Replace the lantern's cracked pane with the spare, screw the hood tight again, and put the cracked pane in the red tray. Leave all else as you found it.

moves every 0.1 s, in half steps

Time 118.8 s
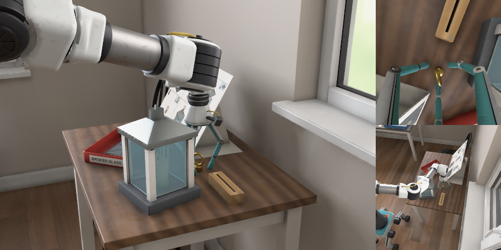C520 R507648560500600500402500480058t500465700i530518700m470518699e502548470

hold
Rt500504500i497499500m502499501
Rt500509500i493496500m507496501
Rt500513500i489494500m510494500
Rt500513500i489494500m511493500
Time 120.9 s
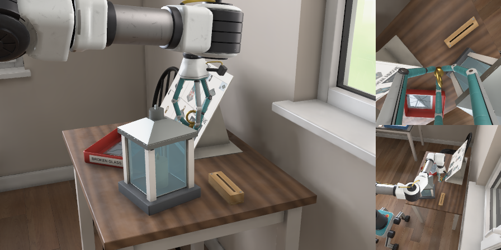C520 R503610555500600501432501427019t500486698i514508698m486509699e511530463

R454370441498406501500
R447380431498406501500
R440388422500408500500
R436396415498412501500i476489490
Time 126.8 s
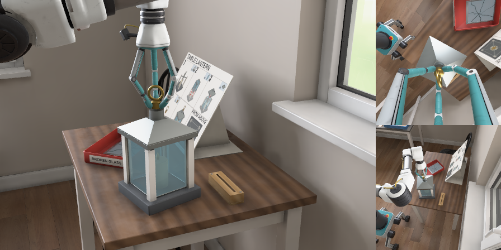C520 R479586524500600500588501547019t500486698i512510698m485509699e519499442

R500496500500638500500
R499496498500638500500
R499496498500630500500
R499496498500594500500t499513496i474492490m525487490
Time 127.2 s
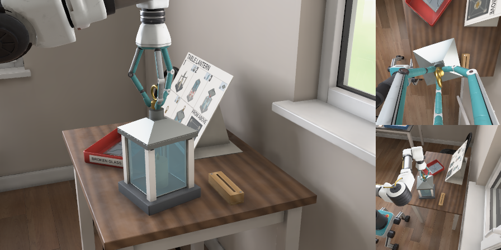C520 R479586524499600500597501474019t500486698i513510699m485510699e518498442

hold
hold
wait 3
Rt500507498i487496496m513494496
R499496496499498498500t500499500i500500501m500500501
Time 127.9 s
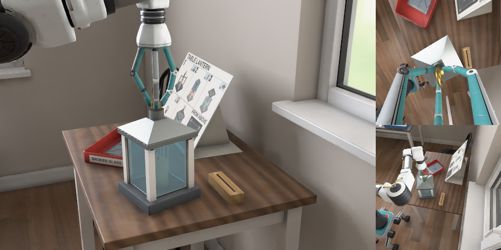C520 R479586525499600500592501460019t500486699i513510699m485510699e518498442

R499496496499490498500i501500500m499500500
R499496496500476500500t500499500i501501500m499501500
R499496496500444500500t500499499i501501499m499501499
R499496496502412499500t500498500i501502500m498502500
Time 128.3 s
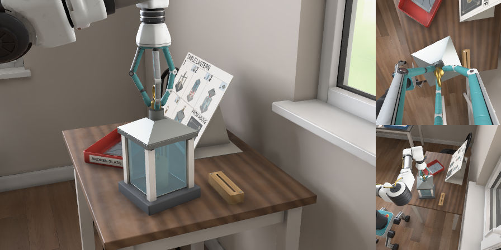C520 R479586524500600500596500472024t500483699i515511699m483511700e518498442

R497496497502384499500t500494500i504502500m496502500
R497498499500366500500t500494501i504501500
R499498498500358500500i504500500m498500500e503514501
R499498498500354500500
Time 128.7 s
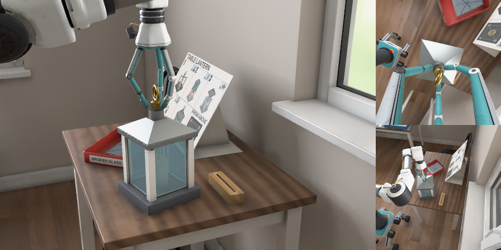C520 R479586524500600500591500541034t500477699i519512699m479512700e519499442

R499496496500354500500
R497496497500354500500
R497498497500354500500
R497498499500354500500t500499500
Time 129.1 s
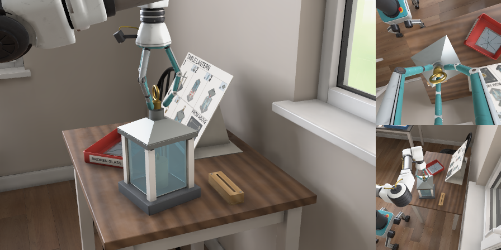C520 R479585524500600500541500591034t500477699i520512699m479512700e519500442

R499498498500354500500
R499496496500354500500
R499496496500352500500
R499496496500352500500
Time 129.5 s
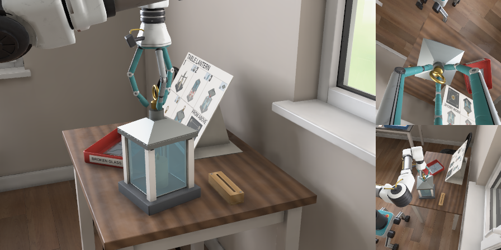C520 R479586524500600500451500587035t500476699i520512699m479512700e519500442

R499496496500354500500
R499498498500354500500
R497498499500354500500
R497496499502354499500
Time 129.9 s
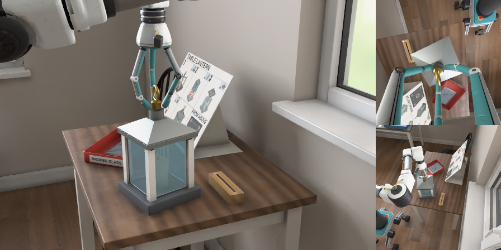C520 R479586524500600500402500522035t500476699i520512699m479512700e519501442

R499496496502354499500
R499496496502354499500e502510499
R499496496500352500500
R497498497500352500500
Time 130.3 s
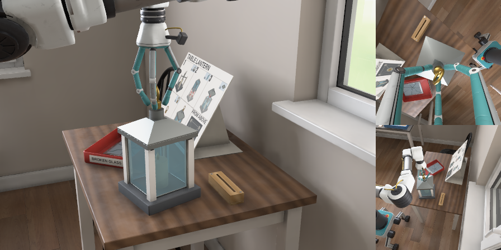C520 R479585524500600500418500442035t500476699i520512699m479512700e519502442

R499498498500354500500
R499498496500354500500
R499496496502354499500
R499496496502360499500
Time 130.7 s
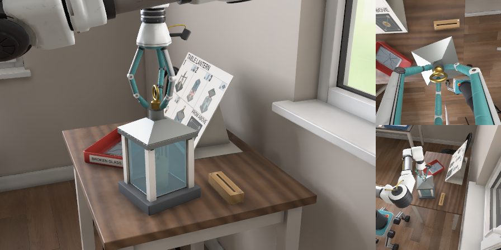C520 R479586524500600500488500401035t500476699i520512699m479512700e519502442

R499496498502400499500
R497496499500444500500
hold
hold
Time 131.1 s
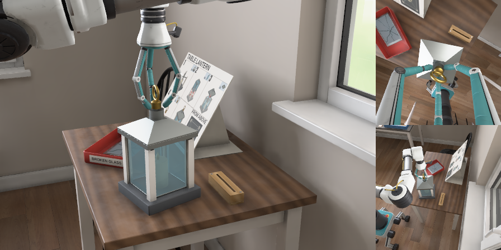C520 R479585524500600500531500405035t500476699i520512699m479512700e519502442

hold
hold
Rt500505500i497498500m504498500
R499498496500502500500
R499498496500504500500t500505500i497498500m504498500
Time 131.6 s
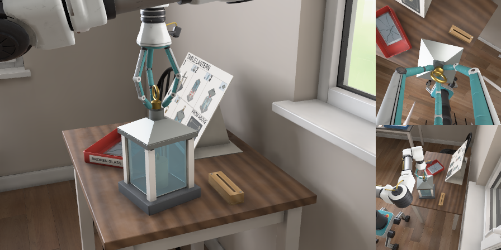C520 R479585524500600500532500405028t500480699i518511699m482510700e519502442

R499496496500506500500t500505500i497498500m504497500
R499496496500516500500i497498500m504498500
R499496496500528500500t500501500i501500500m501500500
R499498496500556500500t500506498i493496498m507496497
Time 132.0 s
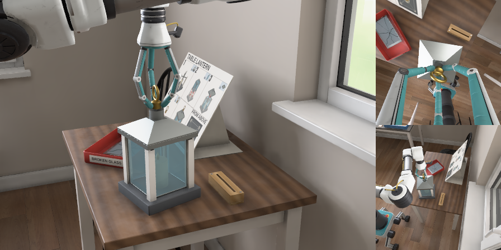C520 R479585524500600500524500403023t500482700i517509699m485509700e520502441

R499498496502582499500t500513495i485492494m515491493
R499498498500610500500t500518493i478489491m520487491
R499496498499630498500m519486492
R499496496500640500500i478490491
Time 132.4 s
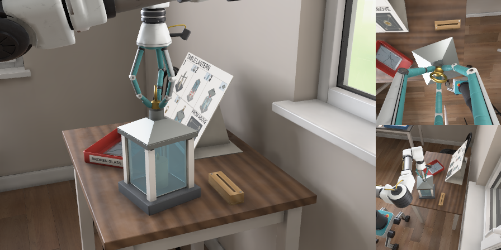C520 R480586524500600500470500405019t500485698i515507698m487509699e519501441

R499496496500646500500i478491492
R499496496500646500500m519485491e500502500
R497496497500646500500
R497496497500646500500
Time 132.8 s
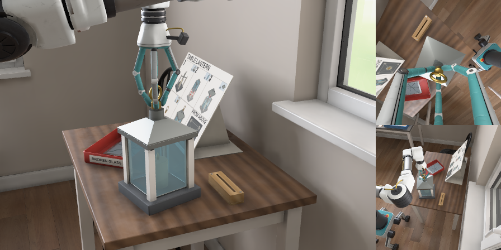C520 R480586524500600500409500458019t500485698i515508698m487509699e519501441

R497496497500648500500
R497496497500648500500
R497496497500648500500
R497496497500646500500i478492492m520485491
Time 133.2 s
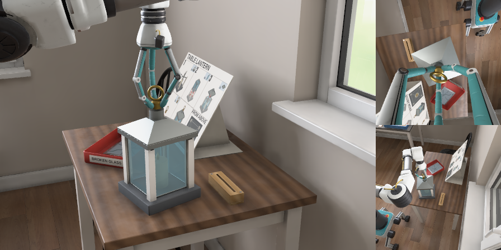C520 R480586524500600500408500539019t500485698i515508698m487509699e519500441

R497496497500646500500
R497496499500646500500
R497496499500648500500e501504502
R497496499500648500500
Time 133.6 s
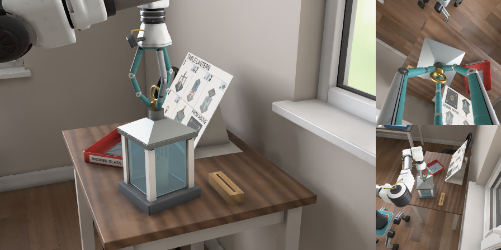C520 R480586524500600500467500594019t500485698i514508698m486508699e519499442

R497496499500648500500
R497496499500646500500
R497496499500646500500
R497496499500646500500
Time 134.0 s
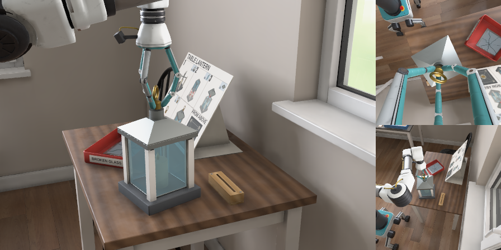C520 R479586524500600500538500593019t500485698i514508698m486508699e519499442

R499496498500648500500
R499496498502648499500t500511497i484496495m515487494
R499496496502648499500
R499496496500646500500
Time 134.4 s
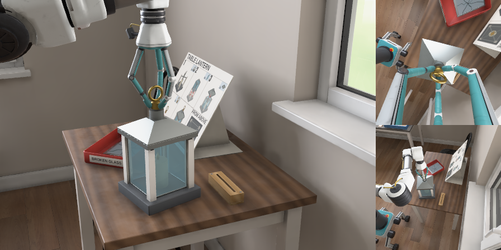C520 R479586524500600500597500524020t500484699i514509698m485508699e519498442

R499496496500638500500i484494494m516489493e500500500
R499496496500600500500
R497496497500556500500
hold
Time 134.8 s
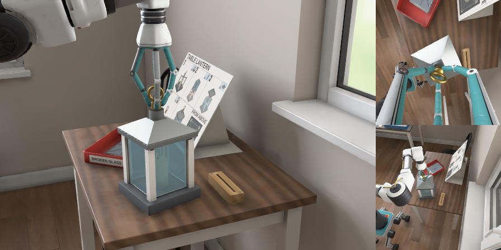C520 R480586524500600500593500463020t500484699i514509698m486508699e519498442

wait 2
Ri485493494
Rt500506498i492496497m508494497
Rt500499500i499500500m500500501
R499496496500494500500i501501500m499500500
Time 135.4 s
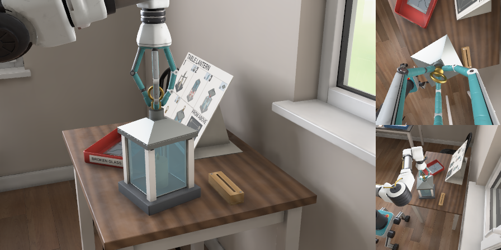C520 R479586524500600500592500460022t500483699i515510699m485509700e519498442

R499496496500484500500t500498500i501501500m499500500
R499498496500460500500t500498500i501501500m498501500
R499498496502428499500t500498500i502501500m498501500
R497498499502396499500t500496500i504502500m496502500
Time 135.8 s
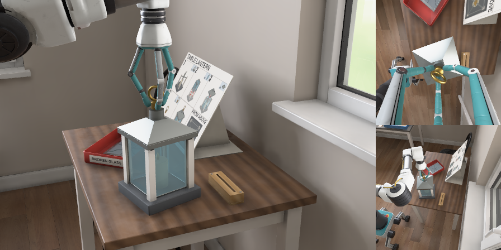C520 R479586524500600500599500486027t500481699i517511699m482510700e519498442

R497496499500374500500t500496500i503501500m497502500
R497496499500362500500t500497500
R499496498500356500500i501500501m499501500
R499498496500354500500
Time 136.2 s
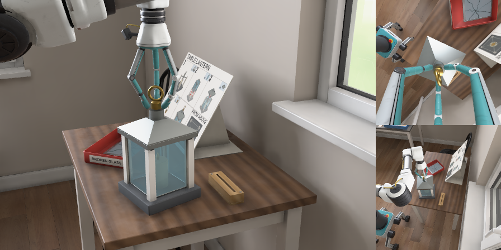C520 R479586524500600500581500559034t500477699i520512700m480512700e519499442

R499498496500354500500t500499500
R497498497500354500500
R497498499500354500500
R497498499500354500500
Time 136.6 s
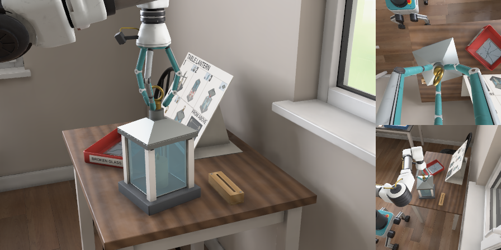C520 R479586524500600500511500599035t500476699i520512700m479512700e519499442

R499496498500354500500
R499496496500352500500e502510499
R499496496500352500500
R497498497500352500500
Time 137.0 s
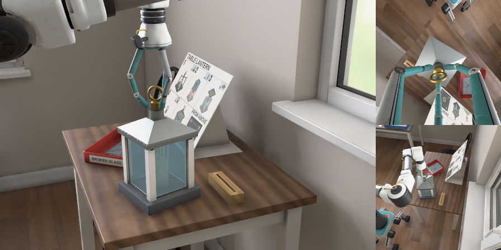C520 R480586524500600500433500575035t500476699i520512700m479512700e519500442

R497498499500354500500
R497498499500354500500
R499496498500354500500
R499496496500354500500
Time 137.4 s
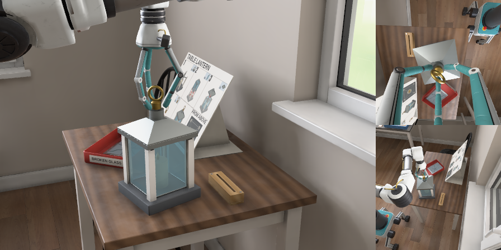C520 R479586524500600500400500501035t500476699i520512700m479512700e519501442

R499496496500354500500
R499498496502354499500
R499498496502354499500
R499498496502354499500
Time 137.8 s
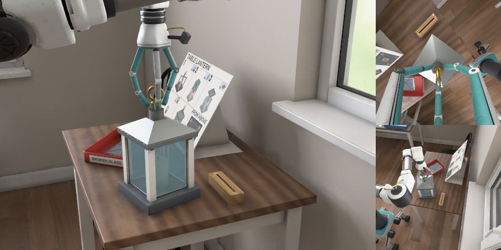C520 R480586524500600500432500427035t500476699i520512700m479512700e519501441

R497496497500352500500
R497496499500352500500e503514501
R497496499500354500500
R497498499500378500500
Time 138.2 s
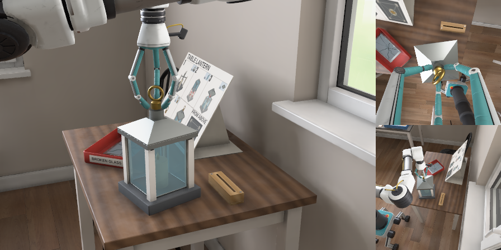C520 R479586524500600500498500400035t500476699i520512700m479512700e520502441

R497498499500422500500
R497498497
hold
R499496496
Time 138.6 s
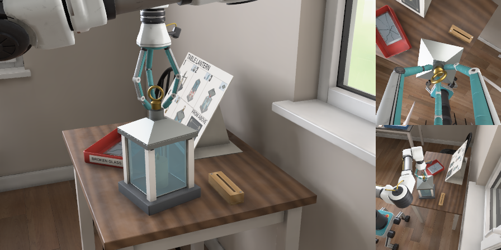C520 R479586524500600500532500405035t500476699i520512700m479512700e520503442

hold
Rt500502501i497498500m503499500
Rt500504501i495497500m505497500
R499498498500502500500t500505500i495497500
R499498498500504500500t500506500i496497500m505497500
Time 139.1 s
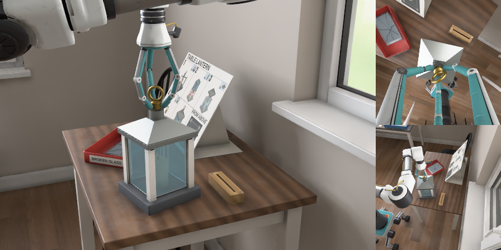C520 R479586524500600500532500405026t500480700i516510700m484509700e520503442

R497498497500506500500t500504498i495497498m504498498
R497498497502516499500t500508497i488493495m511494496
R497496497502528499500t500513495i481489492m517490493
R497496499500556500500t500514495i480488491m518489492
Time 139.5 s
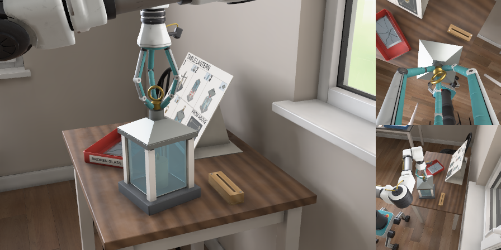C520 R480586524500600500524500403020t500484698i515508699m487509699e520502441

R497496499500582500500t500514495i479488491m518488492
R497496499500610500500t500511496i482491493m513489494
R499496498500630500500t500510497i483492494m512489495
R499496498500640500500
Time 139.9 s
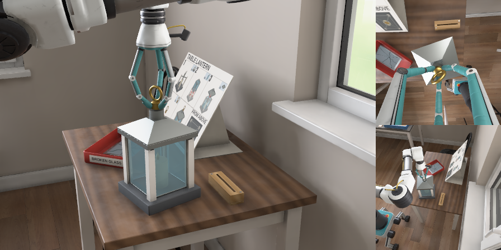C520 R479586524500600500479500402019t500484698i515508699m488509698e519502442

R499496498500646500500t500511497m512489495
R499496498500646500500
R499496498500648500500
R499496498500648500500
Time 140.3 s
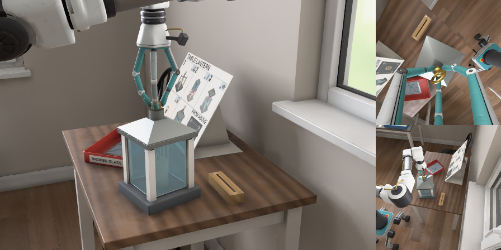C520 R479586524500600500410500457019t500484698i515508699m487509699e519501442

R499496498499648498500
R499496496499646498500
R499496496500646500500e500502500
R499496496500646500500
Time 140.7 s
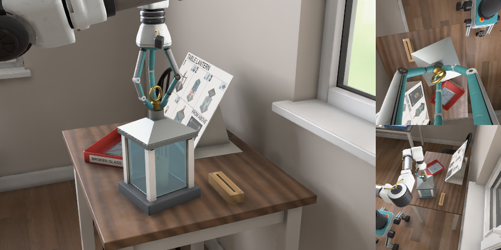C520 R480586524500600500404500529019t500484698i514508699m487509699e519500442

R499496496500648500500i483492494m512488495
R499496496500648500500
R499496496500648500500
R499496496500646500500
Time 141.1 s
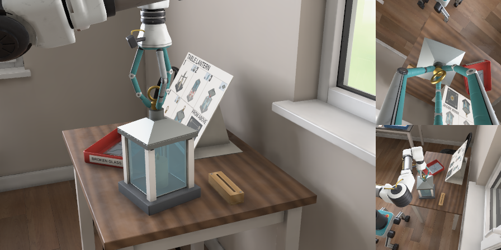C520 R480586524500600500467500594019t500484698i514509699m486508699e519500442

R499496496500646500500
R497496497500646500500t500513496i481490493m515487493
R497496497500646500500t500515495i479489491m517485491
R497496497500646500500t500516494i477487490m520484490
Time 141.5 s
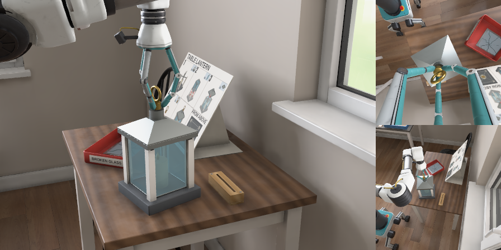C520 R480586524500600500547500588019t500484698i514509699m486508699e519499442

R497496497500648500500t500510497i485492494m513488494e500500500
R497496497500648500500t500511497i484491494m514488494
R497496497500648500500
R497496497500646500500t500514495i481489492m516486492
